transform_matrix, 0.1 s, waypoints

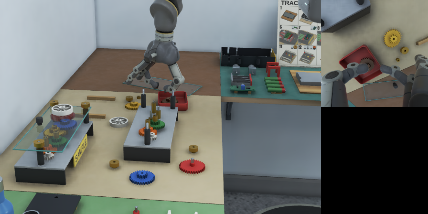R 588 -56 58, 7 -6 -100, 89 -45 9, 29, tips 0 -27 158, 30 112 167, 0 25 160, -30 112 167. Base. Camera 400 1452 603, 11 -92 -37, -99 -13 1
matrix: 0.456 0.887 0.070 0.588 0.890 -0.452 -0.059 -0.056 -0.020 0.089 -0.996 0.058; gripper: 0.029; thumb: 0.000 -0.027 0.158; index: 0.030 0.112 0.167; middle: 0.000 0.025 0.160; ring: -0.030 0.112 0.167
base: 0.000 0.000 0.000

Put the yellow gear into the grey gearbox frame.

matrix: 0.183 0.982 0.036 0.638 0.983 -0.182 -0.028 -0.033 -0.021 0.040 -0.999 0.051; thumb: 0.000 -0.028 0.158; index: 0.030 0.123 0.158; ring: -0.030 0.123 0.158
base: 0.001 0.000 0.000
